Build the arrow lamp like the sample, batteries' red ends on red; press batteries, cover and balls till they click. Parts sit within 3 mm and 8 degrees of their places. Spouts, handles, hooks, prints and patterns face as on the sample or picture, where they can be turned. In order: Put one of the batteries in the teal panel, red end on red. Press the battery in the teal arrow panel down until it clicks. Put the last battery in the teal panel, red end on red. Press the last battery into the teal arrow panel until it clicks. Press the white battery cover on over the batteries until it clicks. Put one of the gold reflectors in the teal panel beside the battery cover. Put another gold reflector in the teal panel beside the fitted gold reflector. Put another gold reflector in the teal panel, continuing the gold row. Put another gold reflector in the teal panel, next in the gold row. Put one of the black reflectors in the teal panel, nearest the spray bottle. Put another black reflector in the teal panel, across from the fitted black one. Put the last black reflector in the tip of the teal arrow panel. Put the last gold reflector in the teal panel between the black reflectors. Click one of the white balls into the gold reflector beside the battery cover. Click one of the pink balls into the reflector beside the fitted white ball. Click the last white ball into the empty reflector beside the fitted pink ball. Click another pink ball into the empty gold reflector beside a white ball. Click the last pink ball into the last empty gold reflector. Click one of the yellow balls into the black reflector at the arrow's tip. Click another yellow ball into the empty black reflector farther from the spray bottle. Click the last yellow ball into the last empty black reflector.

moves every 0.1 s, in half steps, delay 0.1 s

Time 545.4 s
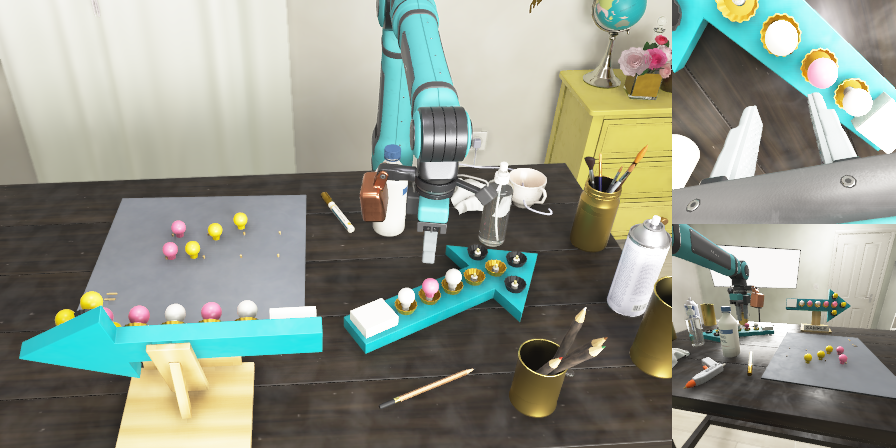C537 R533685475500600500485500401040

R354496552
R352498552
R352500552
R352502552
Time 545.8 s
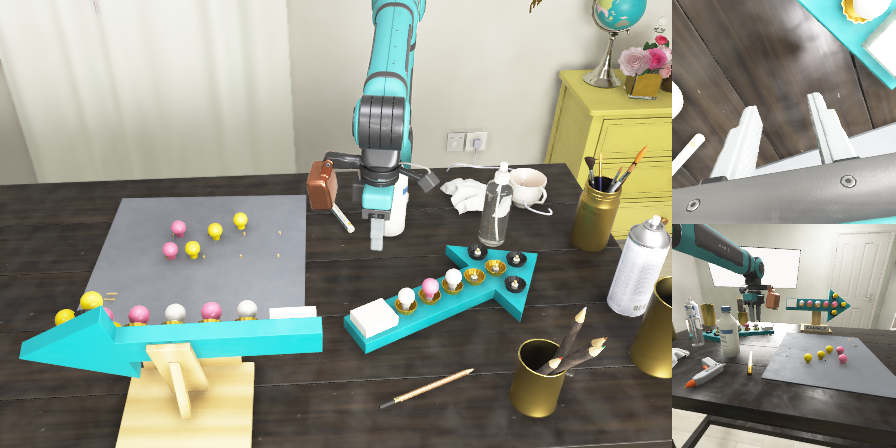C537 R513685482501600500485500401040

R352502552
R352504552
R352504552
R352506552
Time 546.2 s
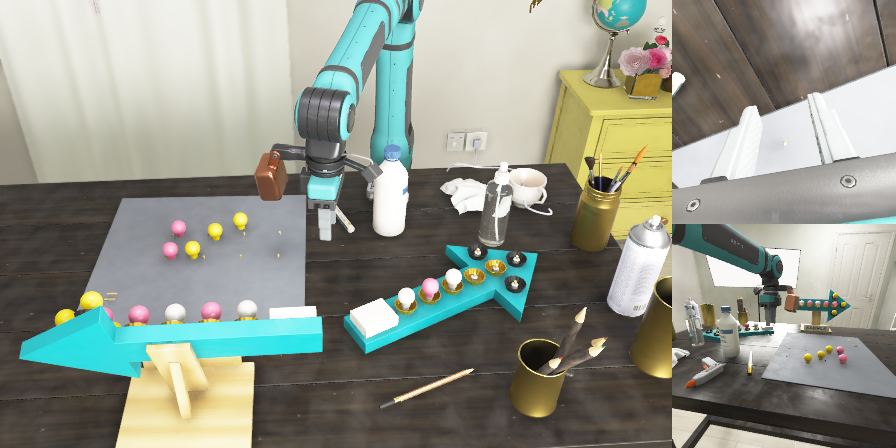C537 R488685490501600500485500401040

R352506552
R352508552
R352508552
R352508552
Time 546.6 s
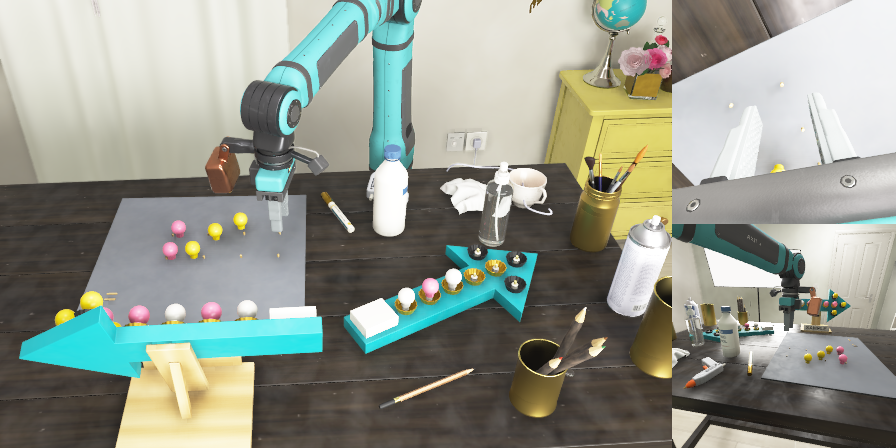C537 R466687498501600500485500401040

R352508552
R352510552
R354512552
R356516550
